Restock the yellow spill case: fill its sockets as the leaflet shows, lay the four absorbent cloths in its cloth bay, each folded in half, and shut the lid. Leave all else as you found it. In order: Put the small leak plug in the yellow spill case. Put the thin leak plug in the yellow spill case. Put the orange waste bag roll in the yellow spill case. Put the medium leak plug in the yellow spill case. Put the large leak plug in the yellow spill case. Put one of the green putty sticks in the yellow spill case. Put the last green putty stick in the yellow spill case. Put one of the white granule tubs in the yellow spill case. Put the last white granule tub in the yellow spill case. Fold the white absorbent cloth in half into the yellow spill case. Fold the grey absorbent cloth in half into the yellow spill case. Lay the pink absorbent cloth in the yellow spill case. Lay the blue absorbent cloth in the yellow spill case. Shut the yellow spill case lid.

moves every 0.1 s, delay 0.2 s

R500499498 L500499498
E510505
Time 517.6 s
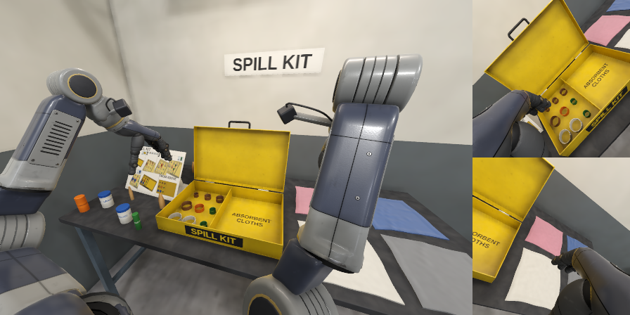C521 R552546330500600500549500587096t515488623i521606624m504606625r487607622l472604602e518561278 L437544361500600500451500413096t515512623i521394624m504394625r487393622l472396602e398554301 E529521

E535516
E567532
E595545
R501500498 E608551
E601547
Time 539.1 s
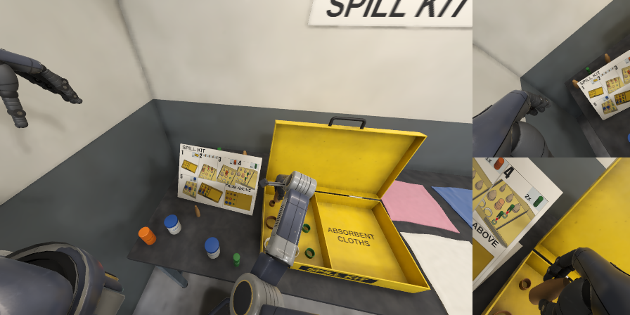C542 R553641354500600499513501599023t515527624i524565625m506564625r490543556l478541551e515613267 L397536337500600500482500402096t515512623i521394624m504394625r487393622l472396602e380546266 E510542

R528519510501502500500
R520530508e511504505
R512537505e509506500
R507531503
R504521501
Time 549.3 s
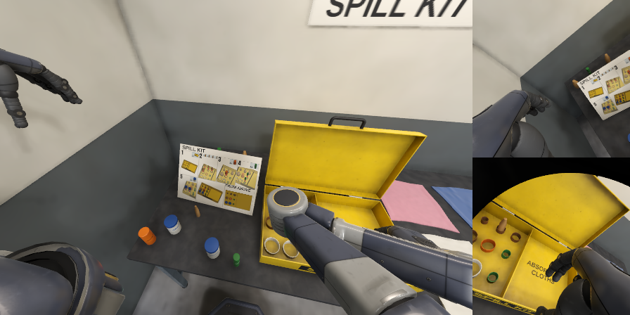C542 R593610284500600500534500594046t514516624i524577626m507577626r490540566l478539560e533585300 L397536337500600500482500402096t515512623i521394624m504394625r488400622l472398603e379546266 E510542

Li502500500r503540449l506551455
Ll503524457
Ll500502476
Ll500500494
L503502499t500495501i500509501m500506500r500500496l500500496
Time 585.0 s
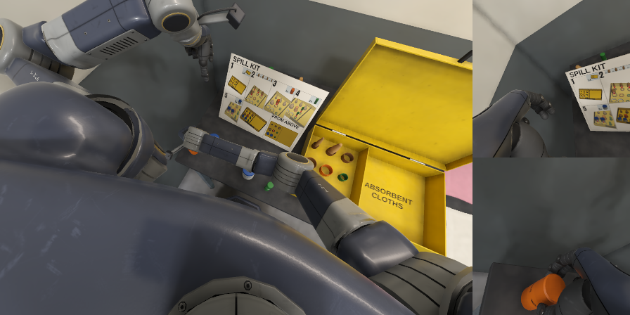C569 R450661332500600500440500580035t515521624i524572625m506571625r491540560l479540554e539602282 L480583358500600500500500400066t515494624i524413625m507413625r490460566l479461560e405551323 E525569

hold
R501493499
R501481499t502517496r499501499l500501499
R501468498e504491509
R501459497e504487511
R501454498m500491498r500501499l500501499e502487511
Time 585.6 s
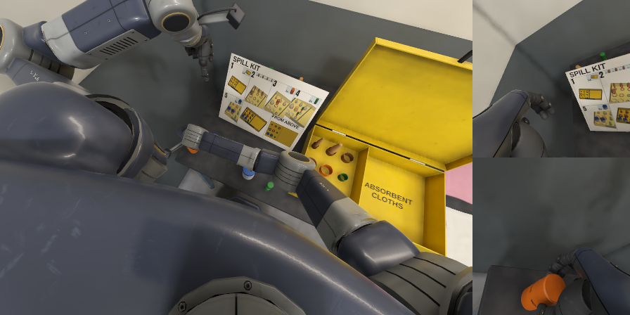C569 R450653332500600500440500580035t515521624i524572625m506571625r490541557l479541552e541600284 L480583358500600500500500400066t515494624i524413625m507413625r490460566l479461560e405551323 E525569

R502453498e501487511
R508458497500501500500e505489509
R516466497500502500500
R525477496500504500500
R535486494499506499500
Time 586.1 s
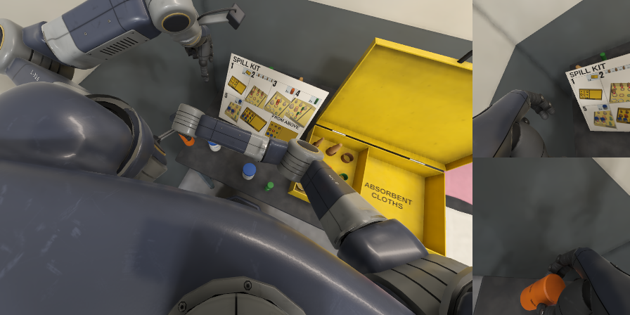C569 R454631331499600501441499581035t515521624i524571625m507571625r490542556l478542551e545595288 L480583358500600500500500400066t515494624i524413625m507413625r490460566l479461560e405551323 E525569

R542493494499507499500
R546496494500507500500t502516497m499492498r500501500e533513491
R547498493500507500500
R547498493500508499500
R547498494500508499500t501516497m500493498
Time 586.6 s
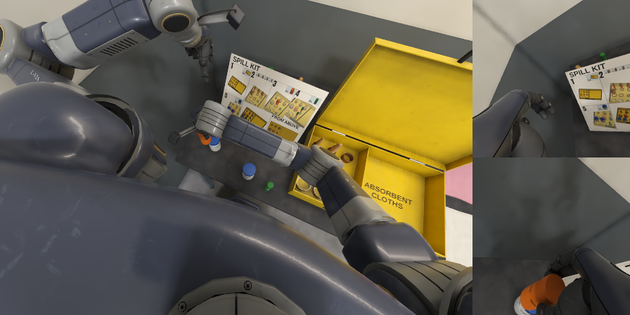C569 R476626328499600501452499588035t516521624i524571625m506570625r490542556l478542551e561601284 L480583358500600500500500400066t515494624i524413625m507413625r490460566l479461560e404551323 E525569

R547498494500507499500t501515497i499492499
R547498494499507499500e527510480
R547498494499508500500t501514497m500494498e526509479
R546498493500508500500e524510476
R546498493500508499500t500513497i499493498
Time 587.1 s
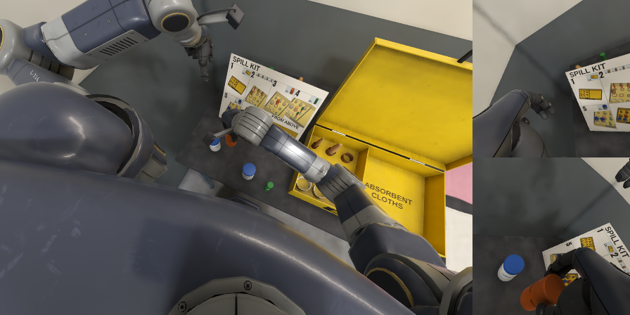C569 R502625326499600500466499594035t516520624i524571626m506570625r490543556l478542551e576609272 L480583358500600500500500400066t515494624i524413625m507413625r490460566l479461560e404551323 E525569

R547497494500507499500m500495498
R547497494499507500500t500512498
R546498494499508500500t501514497m500494498
R546498494500508499500t501517496i499492498m500493498e513506472
R547497492500507499500t502518496e511505472
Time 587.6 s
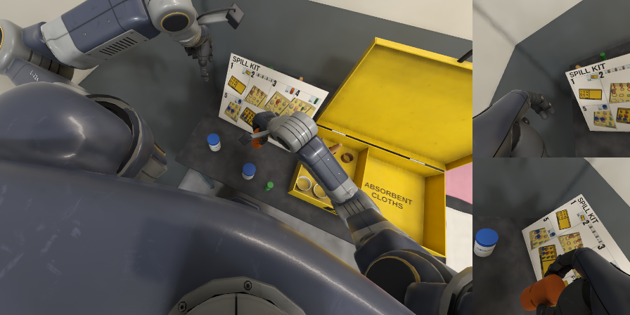C569 R527624323499600500480500598036t515520624i524571625m506570625r490543556l478542551e585615255 L480583358500600500500500400066t515494624i524413625m507413625r490460566l479461560e404551323 E525569

R546497491500507500500i499491498m500492498e507506471
R545497488500508500500e504506471
R543497484500507499500
R542497481500507499500
R542497479499507500500
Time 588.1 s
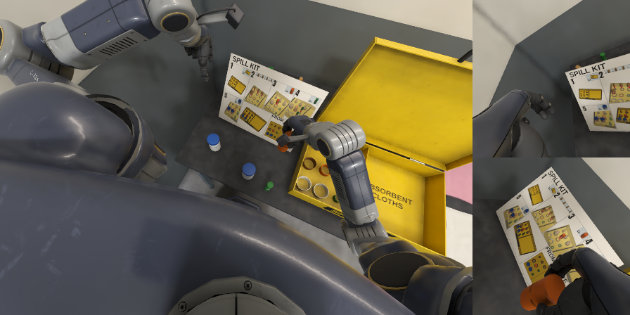C569 R553622317500600501494499600035t516521624i524571625m506570625r490543556l478542551e588618238 L480583358500600500500500400066t515494624i524413625m507413625r490460566l479461560e404551323 E525569

R542497479499507500500
R542497479500506499500t501517497e492503475
R542497478500506499500e493502477
R542497478500507500500e493502481
R541498478499507500500e494501484
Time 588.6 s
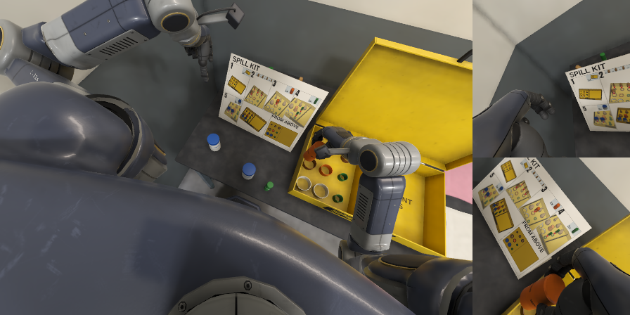C569 R576621306500600501507499600035t516521624i524571625m506570625r490543556l478542551e582622223 L480583358500600500500500400066t515494624i524413625m507413625r490460566l479461560e404551323 E525569

R541497478499507500500t501516497i499492499m500493498e498499487
R542497478500507500500t501515497e501498488
R542497478500507500500
R542497478500506500500t500514497
R541497478500506499500t500513497i499493498m500494498
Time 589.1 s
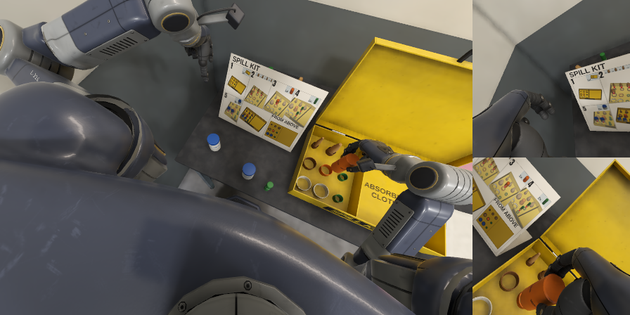C569 R599620295499600501521500598035t516521624i524571626m506571625r490543556l478542551e580621215 L480583358500600500500500400066t515494624i524413625m507413625r490460566l479461560e404551323 E525569

R541497478499507499500
R541497479499507500500t501512498e513491489
R536497481500506500500t501514497e511492489
R526498486500504499500t502516497i499492499m500493498
R514498492500502499500t502517497
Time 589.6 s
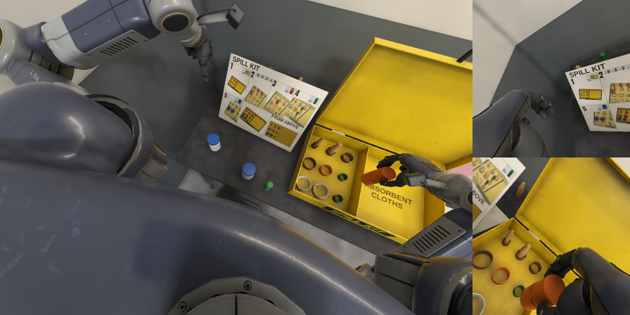C569 R620619284499600500531500595036t515520624i524571625m506570625r490543556l478542551e584619211 L480583358500600500500500400066t515494624i524413625m507413625r490460566l479461560e404552324 E525569

hold
R500499499500501500500t501516497i499492498
Rt501515497
Rt501513497i499492498
R500497499i499493499m500494498 L500497499
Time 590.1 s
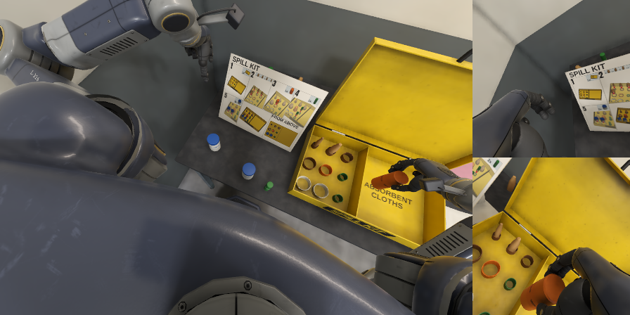C569 R625618282500600500534500594035t515521624i524571626m506571625r490543556l478542551e586617209 L480583358500600500500500400066t515494624i524413625m507413625r490460566l479461560e404551324 E525569

R500491499e501491499 L500491499e501491501
R499483499t501514497e500482500 L500483498e500483500
R499478499i499492498e500479500 L499478498e500479500
R499478499m500493498e501479500 L499479499e500480500
R499482499e499482500 L499483499e500482500
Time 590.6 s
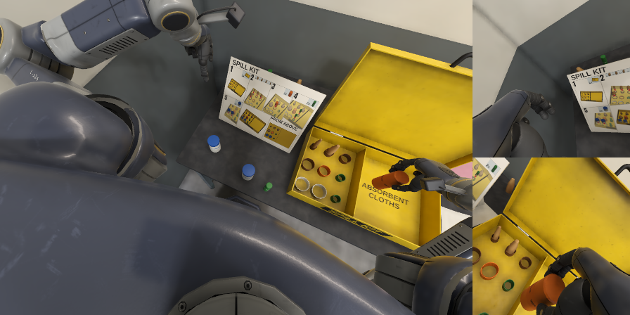C569 R625618282500600500534500594036t515520624i524571626m506571625r490543556l478542551e586617209 L480582358500600500500500400066t515494624i524413625m507413625r490460566l479461560e404551324 E525569

R500491499t501515497e498490500 L500491499
R500498499
hold
hold
hold
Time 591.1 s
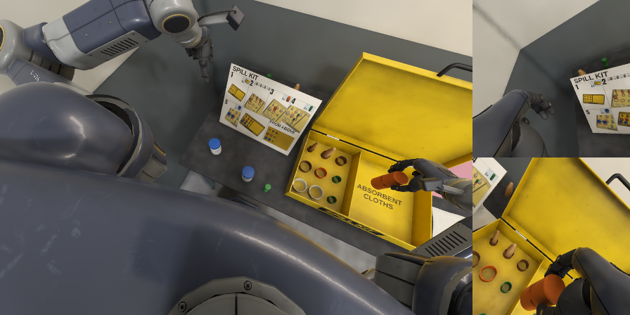C569 R625619282500600500534500594036t515520624i524571625m506570625r490543556l478542551e586617209 L480583358500600500500500400066t515494624i524413625m507413625r490460566l479461560e404551324 E525569

hold
B503501495
B508503484
B516506470
B523508456
B529509445
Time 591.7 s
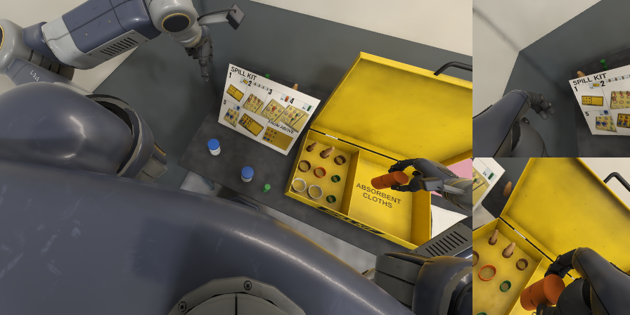C569 R625618282500600500534500594036t515520624i524571625m506570625r490543556l478542551e586617210 L480583358500600500500500400066t515494624i524413625m507413625r490460566l479461560e406551328 E525569

B533510437
B536511432
B537511429
L500498497 B537511430
B534510434
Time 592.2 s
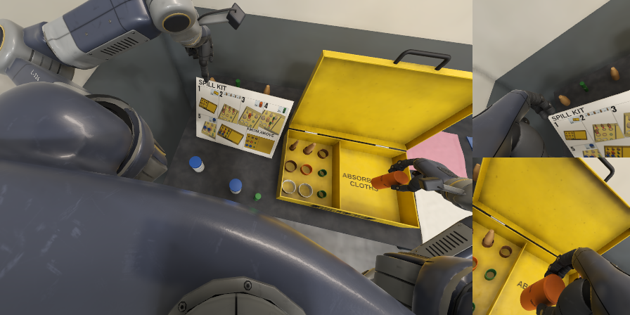C569 R625618282500600500534500594036t515520624i524571625m506570625r490543556l478542551e586617208 L480583358500600500500500400066t515494624i524413625m507413625r490460566l479461560e407551328 E525569

B531509441
B526508451
B519506463
B512504476
hold
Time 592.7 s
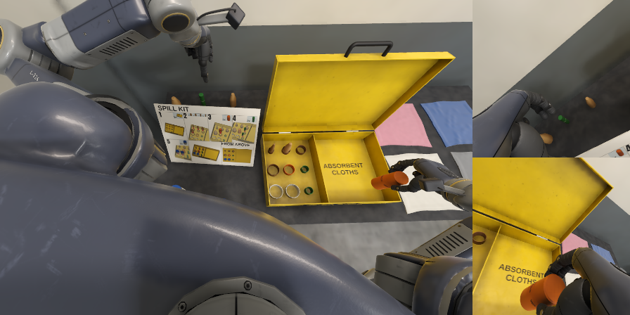C569 R625618281500600500534500594036t515520624i524571625m506570625r490543556l478542551e585617207 L480583357500600500500500400066t515494624i524413625m507413625r490460566l479461560e404551324 E525569

hold
hold
hold
hold
hold
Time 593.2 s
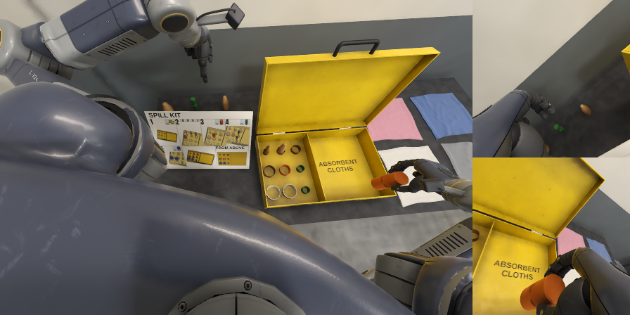C569 R625618282500600500534500594036t515520624i524571625m506570625r490543556l478542551e586617209 L480583358500600500500500400066t515494624i524413625m507413625r490460566l479461560e404551324 E525569

hold
hold
hold
hold
E501498
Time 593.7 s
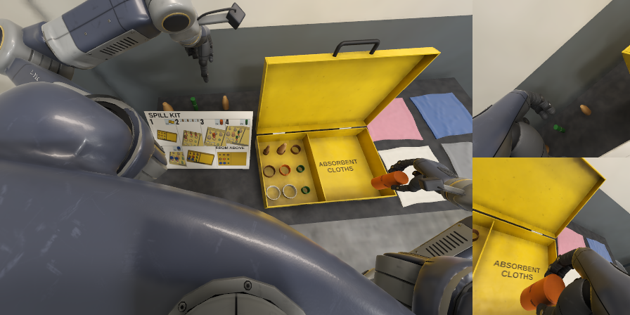C569 R625618282500600500534500594036t515520624i524571625m506570625r490543556l478542551e586617208 L480583358500600500500500400066t515494624i524413625m507413625r490460566l479461560e404551323 E525569

E503482
E506454
E509427
E510416
E509428
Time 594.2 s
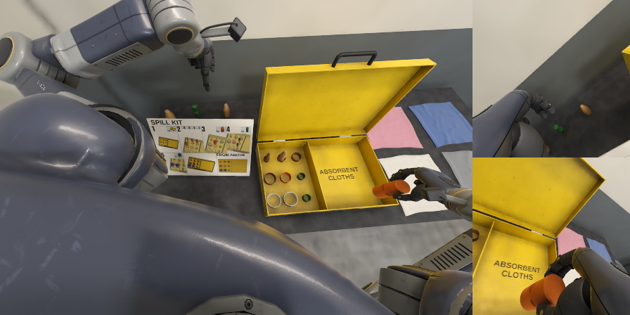C565 R626619279500600500536500593036t515520624i524571625m506570625r490543556l478542551e585618206 L481584357500600500499500400066t515494624i524413625m507413625r490460566l479461560e405552323 E526565

E506455
hold
hold
hold
hold
